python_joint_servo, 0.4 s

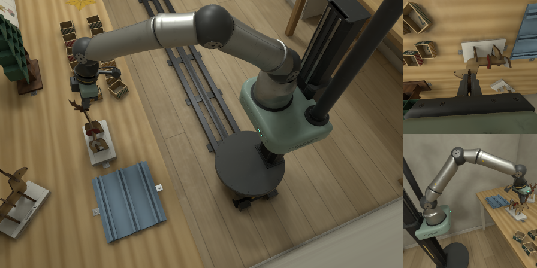R joints -7 43 -34 79 37 50 -37, 697 -144 998, 32 1 -95, -1 100 0, 6. Torso joints 525. Base. Camera 574 517 1816, -21 -44 -87, -92 38 3
arm.servo_j([-0.116, 0.753, -0.586, 1.383, 0.650, 0.867, -0.654])
arm.gripper.move(0.006)
torso.move(0.525)
base.move(0.000, 0.000, 0.000)

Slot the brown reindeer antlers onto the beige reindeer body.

arm.servo_j([-0.113, 0.759, -0.579, 1.390, 0.654, 0.853, -0.660])
arm.gripper.move(0.000)
